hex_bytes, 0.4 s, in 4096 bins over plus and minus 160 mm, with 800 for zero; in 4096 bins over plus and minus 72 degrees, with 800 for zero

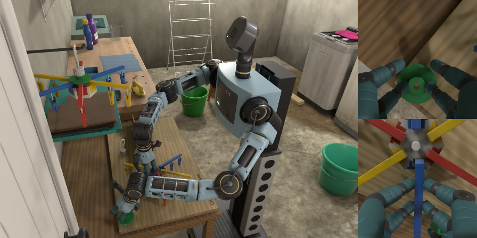R -132 835 862, -1 100 0, 72 0 -69, 5, tips 19 -8 131, 19 13 131, -19 12 131, -19 -10 131. L -207 892 704, -34 91 23, 57 0 82, 33, tips 19 25 131, 19 -24 131, -19 -20 133, -19 18 133. Base. Camera 1750, 1 54 84, 100 -1 0

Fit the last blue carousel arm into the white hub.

80A7F380A800800800FFF800800800800800800800800800800800800800800800800800800B49800800800800800800800800800800800800800800800
